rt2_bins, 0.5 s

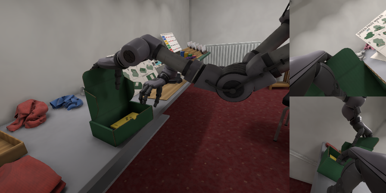R 651 25 838, 21 48 -85, 35 78 52, 72, tips 15 4 124, 24 90 125, 5 92 124, -11 40 66, -27 38 60. L 786 125 986, 50 -16 -85, -81 27 -53, 96, tips 15 12 123, 26 -102 125, 5 -107 125, -16 -107 121, -40 -103 103. Base. Camera 367 690 1150, 39 -85 -36, -92 -38 -11

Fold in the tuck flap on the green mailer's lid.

0 128 128 128 129 128 128 106 128 128 128 128 126 128 128 125 129 128 128 128 128 128 128 127 128 128 128 128 128 0 128 128 128 128 128 128 128 128 128 128 128 128 128 128 128 128 128 128
